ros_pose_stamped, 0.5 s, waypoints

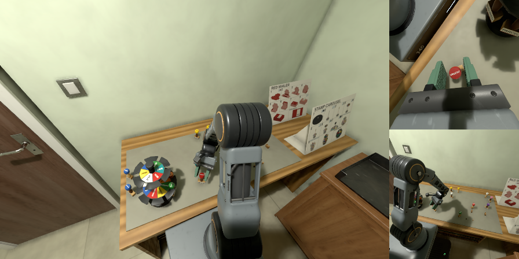R 317 -18 85, -46 44 -77, 69 72 0, 38. Base. Camera 18 136 674, 70 -27 -66, -37 -93 0
pose: {position: {x: 0.3165, y: -0.0178, z: 0.0845}, orientation: {x: -0.350, y: -0.874, z: -0.126, w: 0.313}}
gripper: {position: 0.0383}
base: {forward: 0.0000, left: 0.0000, turn_left: 0.000}

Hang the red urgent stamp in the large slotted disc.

pose: {position: {x: 0.3161, y: -0.0177, z: 0.0824}, orientation: {x: -0.351, y: -0.874, z: -0.127, w: 0.313}}
gripper: {position: 0.0003}
